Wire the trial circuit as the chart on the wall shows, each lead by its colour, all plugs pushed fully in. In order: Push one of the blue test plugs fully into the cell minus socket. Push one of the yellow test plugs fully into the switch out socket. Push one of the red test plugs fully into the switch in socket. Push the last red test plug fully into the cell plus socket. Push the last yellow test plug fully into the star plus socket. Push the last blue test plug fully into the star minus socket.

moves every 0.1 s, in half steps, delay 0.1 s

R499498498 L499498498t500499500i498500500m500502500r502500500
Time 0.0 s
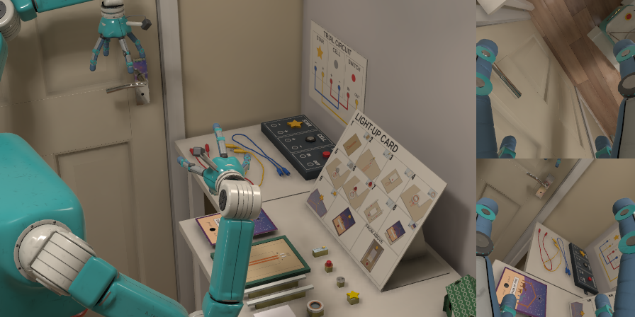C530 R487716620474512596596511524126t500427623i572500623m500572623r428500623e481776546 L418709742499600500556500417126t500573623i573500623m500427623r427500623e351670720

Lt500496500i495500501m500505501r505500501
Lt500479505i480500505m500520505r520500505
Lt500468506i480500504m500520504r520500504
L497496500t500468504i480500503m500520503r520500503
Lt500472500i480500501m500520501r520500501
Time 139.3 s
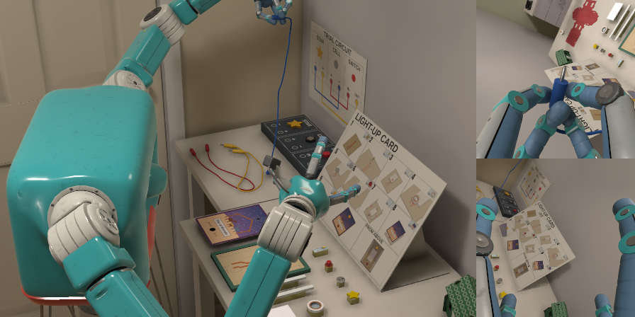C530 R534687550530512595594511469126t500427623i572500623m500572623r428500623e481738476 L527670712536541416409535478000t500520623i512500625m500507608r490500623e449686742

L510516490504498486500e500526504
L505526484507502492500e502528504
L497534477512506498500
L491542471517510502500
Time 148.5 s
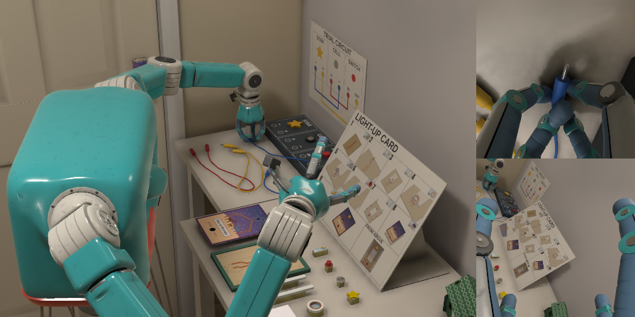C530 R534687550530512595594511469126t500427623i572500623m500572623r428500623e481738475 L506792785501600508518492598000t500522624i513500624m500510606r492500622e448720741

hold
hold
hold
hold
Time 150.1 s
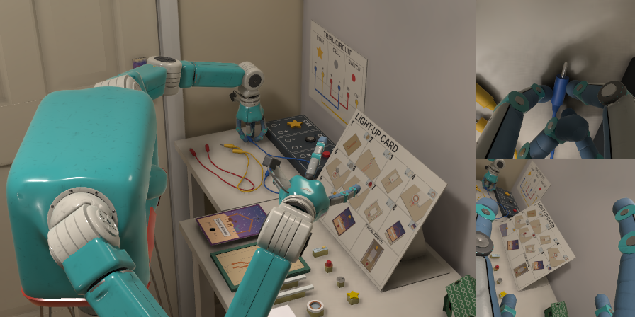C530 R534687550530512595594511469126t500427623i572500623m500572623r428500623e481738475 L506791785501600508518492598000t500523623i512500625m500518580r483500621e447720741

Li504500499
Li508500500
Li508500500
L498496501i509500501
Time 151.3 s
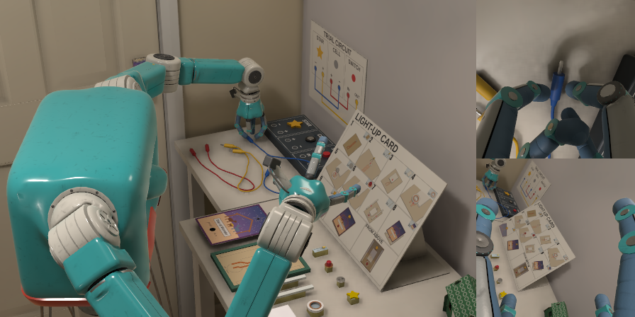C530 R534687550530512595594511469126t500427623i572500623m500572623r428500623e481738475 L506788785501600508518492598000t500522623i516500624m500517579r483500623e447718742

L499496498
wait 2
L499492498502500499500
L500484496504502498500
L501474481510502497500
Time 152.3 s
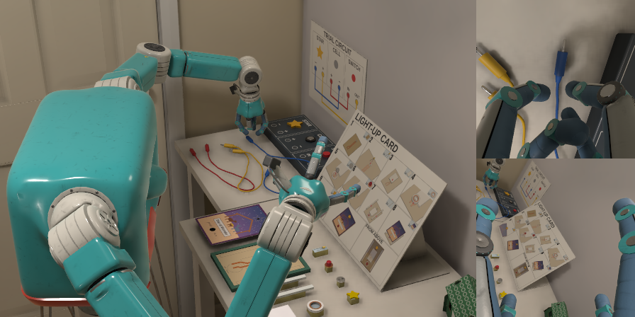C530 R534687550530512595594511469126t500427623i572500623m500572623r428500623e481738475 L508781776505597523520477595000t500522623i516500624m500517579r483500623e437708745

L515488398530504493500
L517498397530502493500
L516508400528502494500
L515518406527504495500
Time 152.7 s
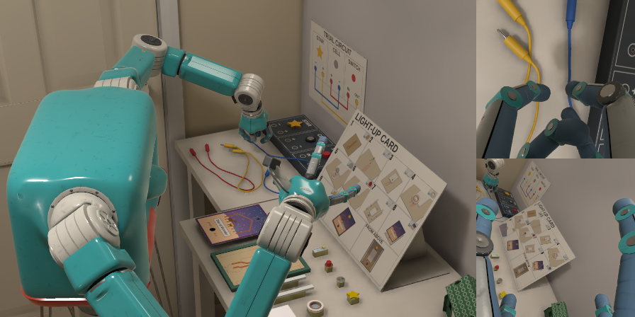C530 R534687550530512595594511469126t500427623i572500623m500572623r428500623e481738475 L511780755511589544520455587000t500522623i516500624m500517579r483500623e439710744

L516522412524504494500
L514524429521502493500
L508522448518502495500
L503518469512502498500
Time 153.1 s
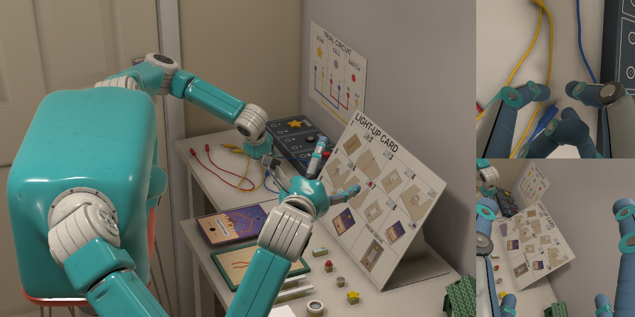C530 R534687550530512595594511469126t500427623i572500623m500572623r428500623e481738475 L514785738516580558519440577000t500522623i516500624m500517579r483500623e446723740

L501512486506500499500
L500506496
L499500498502500499500
hold
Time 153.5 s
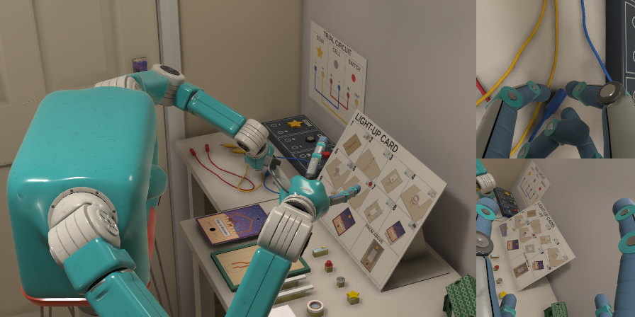C530 R534687550530512595594511469126t500427623i572500623m500572623r428500623e481738475 L515787735516577562519436575000t500522623i516500624m500517579r483500623e448726739

hold
L506500506498502501500
L512504514498504501500
L518508520500506500500
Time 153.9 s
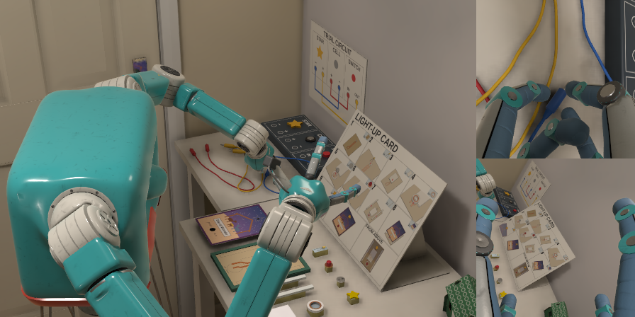C530 R534687550530512595594511469126t500427623i572500623m500572623r428500623e481738475 L516788736517577561520436574000t500522623i516500624m500517579r483500623e448726739

L521512523500506500500
L516514516500504500500
L507516510
L502514504
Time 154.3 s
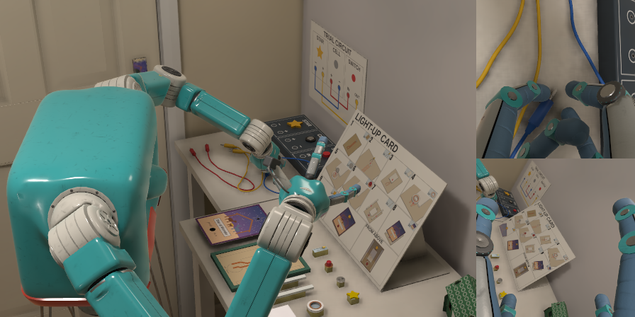C530 R534687550530512595594511469126t500427623i572500623m500572623r428500623e481738475 L520791740519577561523436574000t500522623i516500624m500517579r483500623e449727738

L498508501
L497502499
Li501500500
hold
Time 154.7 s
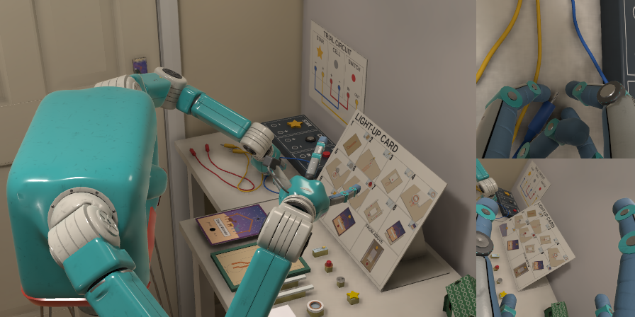C530 R534687550530512595594511469126t500427623i572500623m500572623r428500623e481738475 L520792740519577561523436573000t500522623i516500623m500517579r483500623e449728738

Li502500500
Li503500500r501500500
L497500499500502500500
L497498499
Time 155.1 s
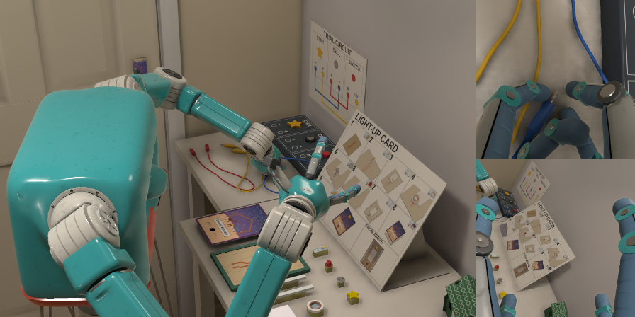C530 R534687550530512595594511469126t500427623i572500623m500572623r428500623e481738475 L520792740519577561523436573000t500522623i517500623m500517579r484500623e449728738

L495496496r500500501
L494496489i500500501
L491496484500502500500i499500501
L492498481i498500500
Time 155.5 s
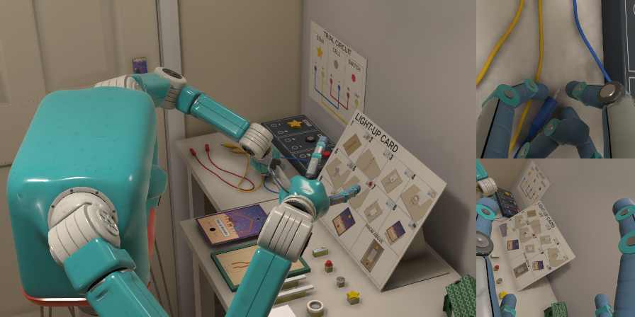C530 R534687550530512595594511469126t500427623i572500623m500572623r428500623e481738475 L519792738520577561524436573000t500522623i518500624m500517579r484500624e449728738

L490498482
L491498484r500500499
L492498486r499500499
L494498489r499500499
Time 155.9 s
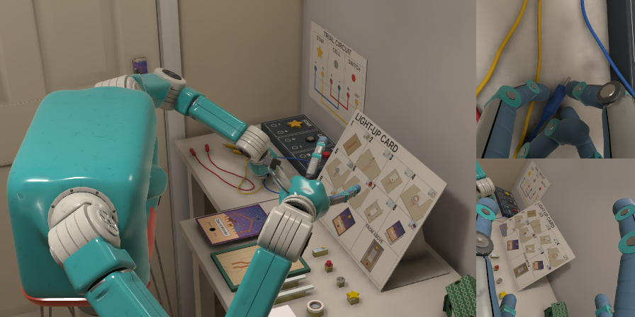C530 R534687550530512595594511469126t500427623i572500623m500572623r428500623e481738475 L517792735520577561524436573000t500522623i517500623m500517579r484500623e448729738

L496498493
hold
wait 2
Li492500500r508500500
hold
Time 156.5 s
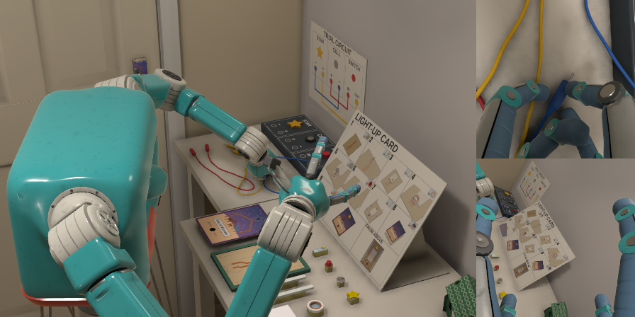C530 R534687550530512595594511469126t500427623i572500623m500572623r428500623e481738475 L517792734520577561524436573000t500522623i517500623m500517579r483500623e448729738

Li492500500r508500500
Li491500499r504500500
Li491500499r504500500
Li489500497r506500499
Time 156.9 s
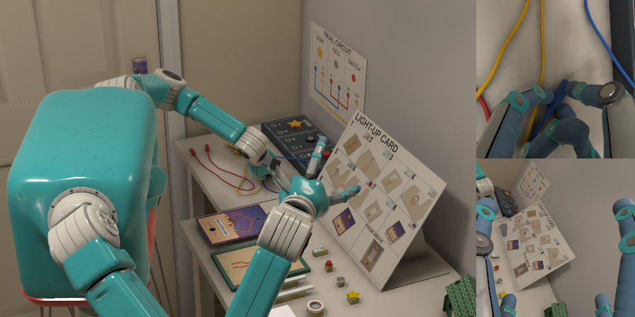C530 R534687550530512595594511469126t500427623i572500623m500572623r428500623e481738475 L517792734520577561524436573000t500522623i511500625m500517579r489500624e448729738

Li488500494r509500497
Li490500494r511500495
Li494500496r513500493
Li496500497
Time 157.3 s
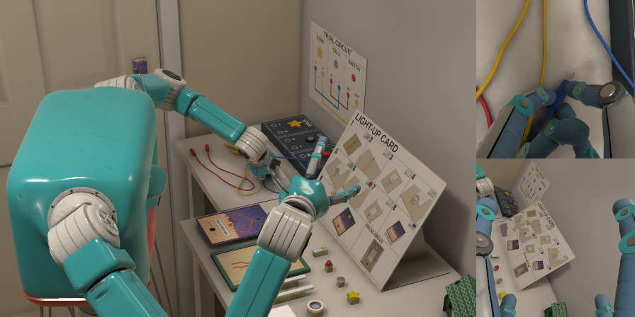C530 R534687550530512595594511469126t500427623i572500623m500572623r428500623e481738475 L517792734520577561524436573000t500522623i510500625m500517579r490500625e448729738

Li497500497r512500493
hold
Li494500496r511500493
hold
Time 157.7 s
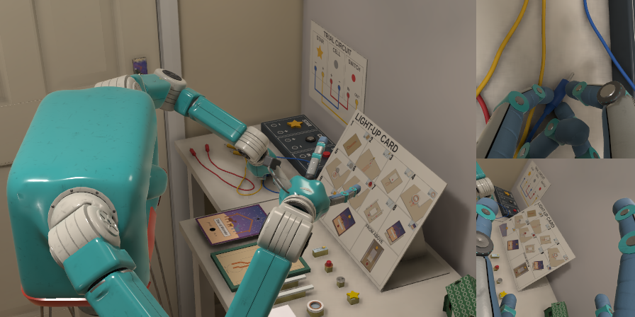C530 R534687550530512595594511469126t500427623i572500623m500572623r428500623e481738475 L517792734520577561524436573000t500522623i512500625m500517579r492500623e448729738

Li499500500r492500500
hold
Li499500501r492500500
Lr493500500
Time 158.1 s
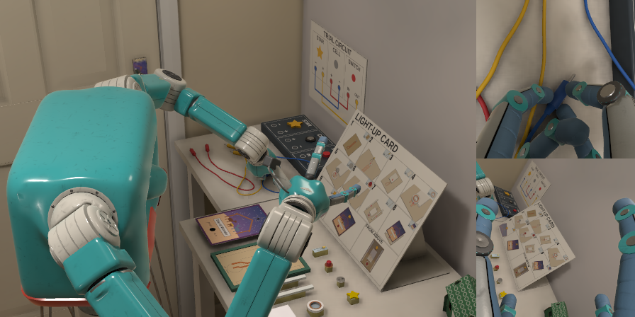C530 R534687550530512595594511469126t500427623i572500623m500572623r428500623e481738475 L517792734520577561524436573000t500522623i512500624m500517579r487500622e448729738

Li500500501r498500501
Li501500501r501500501
Li502500501
Li503500500
hold
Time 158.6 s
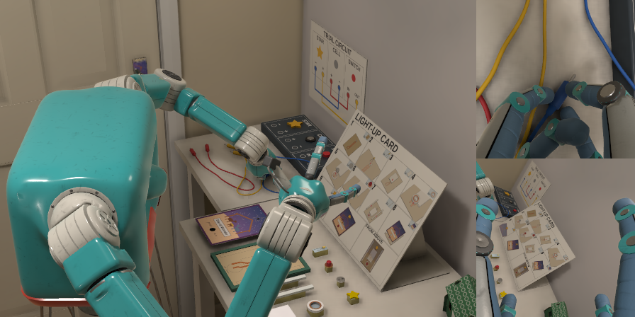C530 R534687550530512595594511469126t500427623i572500623m500572623r428500623e481738475 L517792734520577561524436573000t500522623i512500624m500517579r485500623e448729738

Li504500500
Li504500500
hold
Li503500502
Li501500503
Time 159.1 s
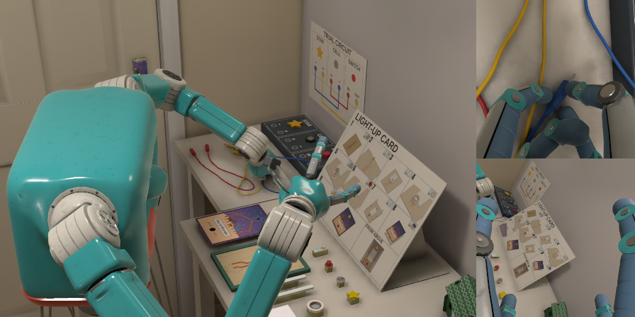C530 R534687550530512595594511469126t500427623i572500623m500572623r428500623e481738475 L517792734520577561524436573000t500522623i513500624m500517579r485500623e448729738

Li498500502
L498498501495502503500
L499498503487504505500i498500501
L500498504482506505500i499500500
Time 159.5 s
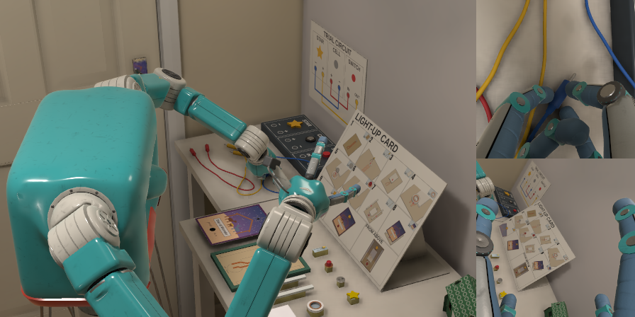C530 R534687550530512595594511469126t500427623i572500623m500572623r428500623e481738475 L517792734519580557526439575000t500522623i512500626m500517579r485500623e448727739

L500500504482506505500i500500499
L499500503487504505500i502500499
Li505500499
Li506500499
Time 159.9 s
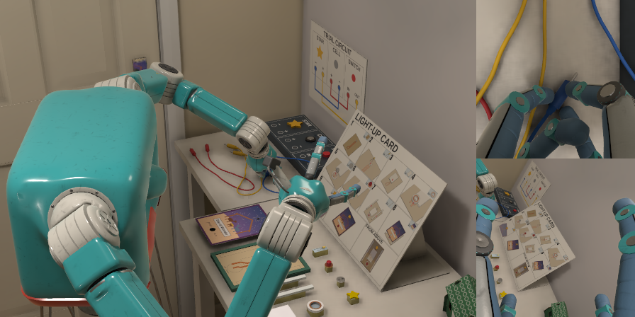C530 R534687550530512595594511469126t500427623i572500623m500572623r428500623e481738475 L517792734518585549530447579000t500522623i512500624m500517579r485500623e447725740

hold
Li504500501
Li500500502
Li495500501
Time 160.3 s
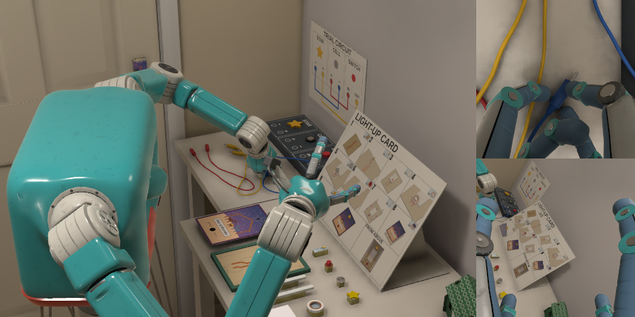C530 R534687550530512595594511469126t500427623i572500623m500572623r428500623e481738475 L517792734518585549530447580000t500522623i516500624m500517579r485500623e447725740

L500496500i492500500
L501494502i492500500
L500490500494502501500i492500499
L498484501488500504500i500500499
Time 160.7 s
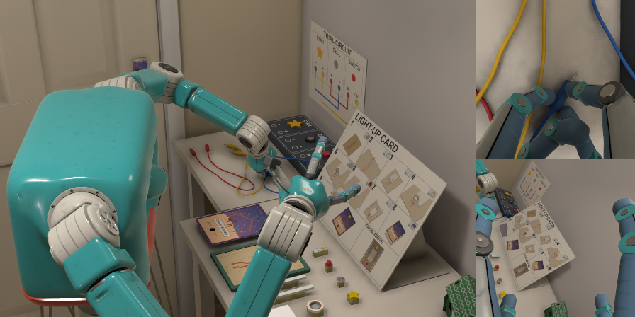C530 R534687550530512595594511469126t500427623i572500623m500572623r428500623e481738475 L517791734518586548531449580000t500522623i508500625m500517579r485500623e446724740

L498486501481500508500i503500500
L498488501473500510500i506500500
L500490500467500511500i506500500
L498490501465500512500
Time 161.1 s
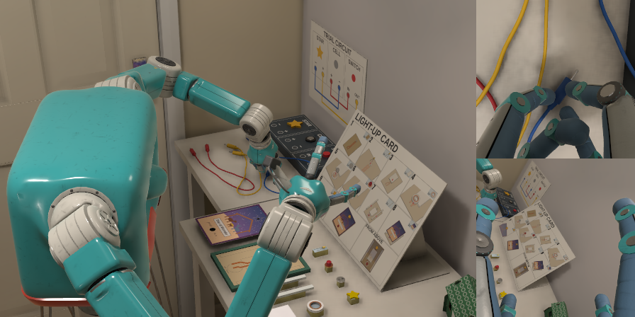C530 R534687550530512595594511469126t500427623i572500623m500572623r428500623e481738475 L517789734512594532533466588000t500522623i512500624m500517579r485500623e445720742

L498490501465500512500i503500499
L499490498465500512500
L499490498466500514500
L500492500468500513500i501500500
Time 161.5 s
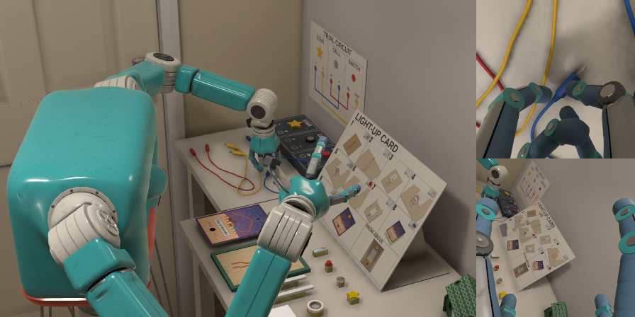C530 R534687550530512595594511469126t500427623i572500623m500572623r428500623e481738475 L516788733503600507535492593000t500522623i514500623m500517579r485500623e446718742

L500494500473500510500
L500494500481500506500
L499494498488500504500
L497496499
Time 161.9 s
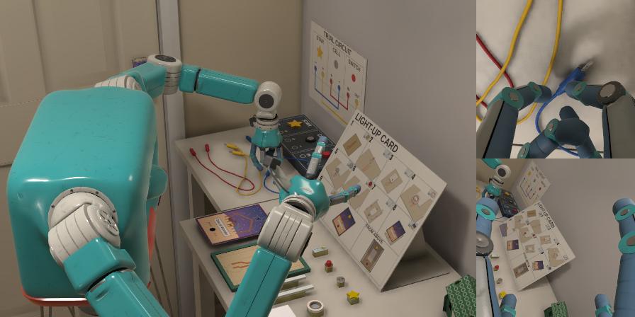C530 R534687550530512595594511469126t500427623i572500623m500572623r428500623e481738475 L516787733497600492535509593000t500522623i515500623m500517579r485500623e447719741

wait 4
L498498501
hold
L498498501
hold
hold
Lt500520500
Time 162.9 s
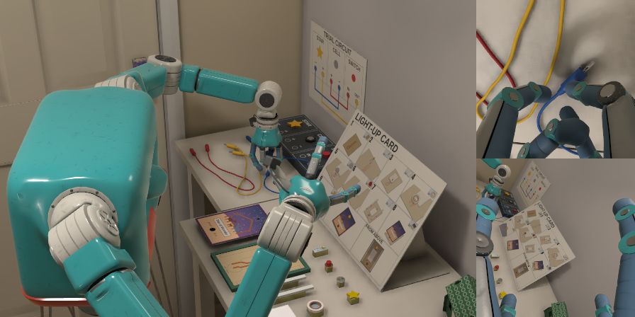C530 R534687550530512595594511469126t500427623i572500623m500572623r428500623e481738475 L516787733497600492535509593000t500522623i515500623m500517579r485500623e447719741

hold
Lt500518499
hold
hold
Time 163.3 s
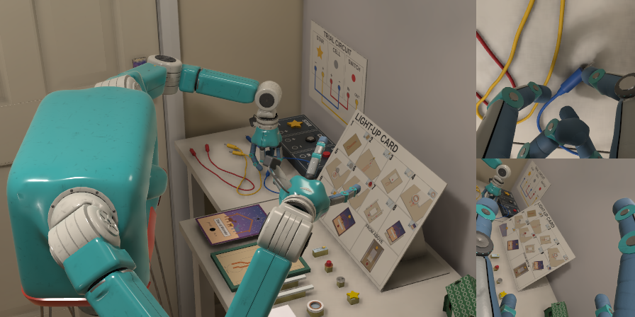C530 R534687550530512595594511469126t500427623i572500623m500572623r428500623e481738475 L516787733497600492535509593013t500543623i515500623m500517579r485500623e447719741

hold
Lt500501500
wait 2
L500502500500496500500
L503504501500490500500
L504506500500486500500
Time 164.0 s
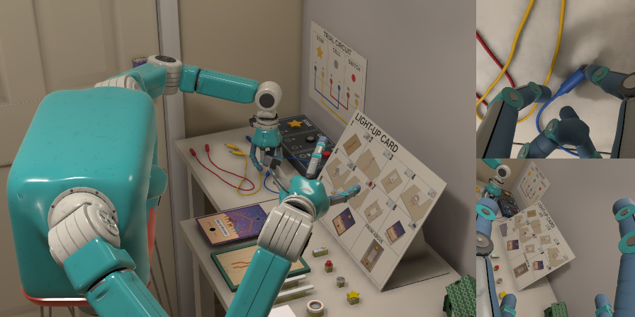C530 R534687550530512595594511469126t500427623i572500623m500572623r428500623e481738475 L517788733497600492532509594014t500545623i515500623m500517579r485500623e447720741

L504506500500488500500
L502506499500492500500
L501504502
L499502503
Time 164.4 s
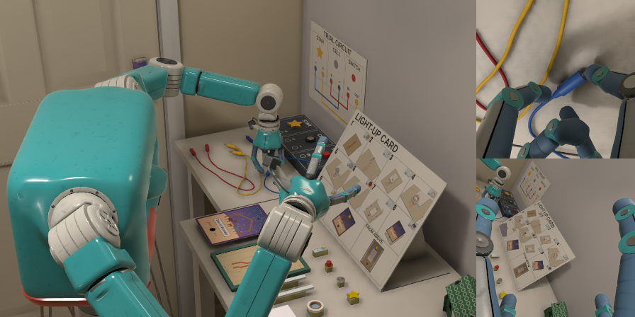C530 R534687550530512595594511469126t500427623i572500623m500572623r428500623e481738475 L517789733498600491526509596014t500545623i515500623m500517579r485500623e448721741

L498500501
hold
hold
hold
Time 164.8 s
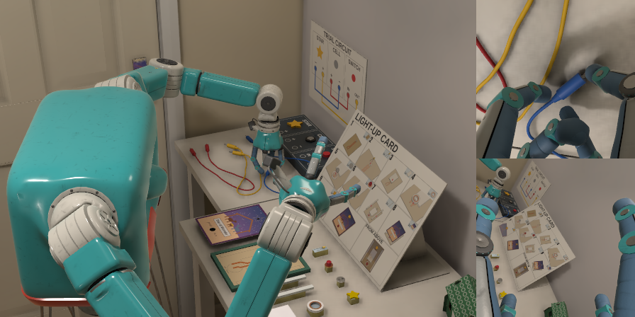C530 R534687550530512595594511469126t500427623i572500623m500572623r428500623e481738475 L517790733498600491526509596014t500545623i515500623m500517579r485500623e448721741

hold
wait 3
L500500500
hold
L499502498
